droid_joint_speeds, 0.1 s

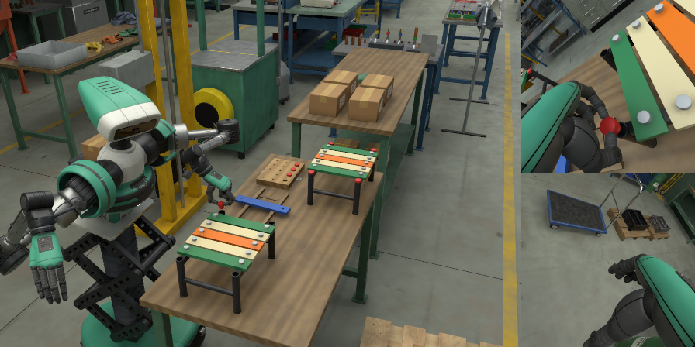R joints -31 62 91 119 64 -110 32, 286 -576 306, 0 1 -100, 70 -71 0, 96, tips 15 -12 123, 21 106 124, 4 106 125, -13 107 122, -28 104 102. L joints 97 46 -78 138 57 -104 95, 409 89 180, 1 0 -100, -98 -17 -1, 11, tips 17 -28 107, 18 -64 108, 6 -45 62, -10 -42 56, -22 -42 51. Torso joints 199. Base. Camera 1175 -1304 1179, -35 80 -48, 92 39 -2

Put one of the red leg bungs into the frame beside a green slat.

[0.00, 0.00, 0.01, 0.01, 0.00, -0.01, 0.00, 0.00, 0.000, 0.000, 0.000, 0.000, 0.000, 0.000, 0.000, 0.000, 0.000, 0.000, 0.000, 0.000, 0.000, 0.000, 0.000, -0.04, -0.09, -0.24, 0.09, -0.39, -0.11, 0.08, 1.00, 0.000, 0.000, 0.000, 0.000, 0.000, 0.000, 0.000, 0.000, 0.000, 0.000, 0.000, 0.000, 0.000, 0.000, 0.000, 0.000, 0.000, 0.000, 0.00]
